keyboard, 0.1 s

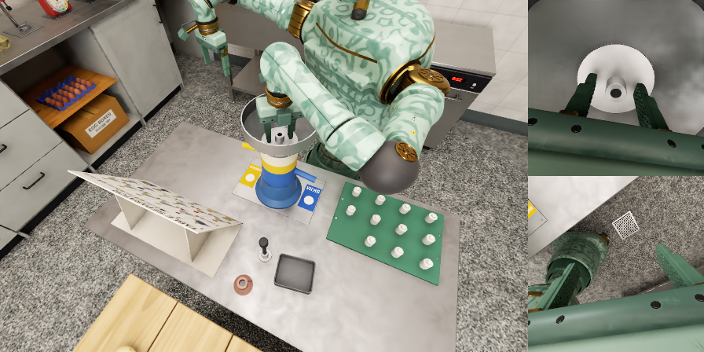R -186 482 817, 1 100 0, -70 1 71, 103. L 25 487 472, 0 100 0, 98 0 20, 50. Base. Camera 758, -3 82 57, 100 4 0

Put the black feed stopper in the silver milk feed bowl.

L> r18
